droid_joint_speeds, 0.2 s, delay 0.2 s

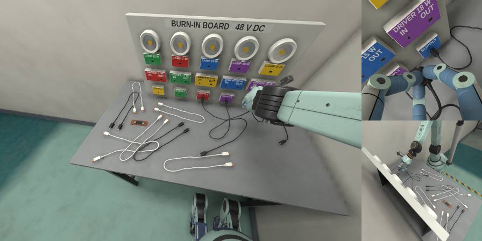R joints -8 -13 128 97 -20 64, 494 -16 968, 76 -22 -62, -65 -37 -66, 5, tips 0 -6 143, 13 3 145, -11 2 145. Torso joints 87. Base. Head 10 54. Camera 73 223 1324, 59 10 -80, 17 -99 0

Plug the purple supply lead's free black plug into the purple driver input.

[0.09, 0.21, -0.11, -0.60, 0.09, 0.47, 1.00, 0.000, 0.000, 0.000, 0.000, 0.000, 0.000, 0.000, 0.000, 0.000, 0.000, 0.000, 0.000, 0.00, 0.00, 0.00]
